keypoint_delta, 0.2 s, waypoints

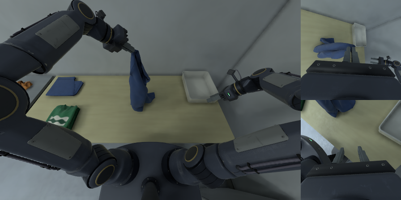R 357 479 344, -49 85 17, 72 29 63, 44. L -96 267 494, 56 69 46, 82 -56 -15, 4. Base. Head 0 55. Camera 821, 0 82 57, 100 0 0

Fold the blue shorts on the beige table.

R501501501497498499497499499 L470539490496505501504499499 B500500500 E500500
